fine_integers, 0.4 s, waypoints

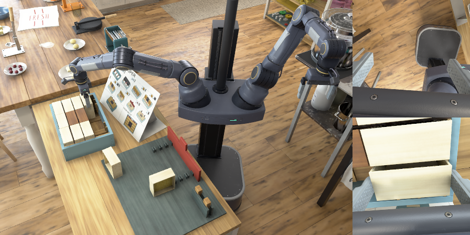R 55 -749 122, 0 0 -100, -89 -45 0, 107. L 362 329 456, 0 0 -100, 0 -100 0, 110. Base. Camera 1408 -217 1314, -72 -1 -70, -4 100 2
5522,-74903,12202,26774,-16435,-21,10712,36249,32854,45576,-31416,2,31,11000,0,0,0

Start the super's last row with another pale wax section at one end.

5604,-74900,11194,26766,-16420,4,11000,36246,32860,45577,-31423,2,18,11000,5,1,1
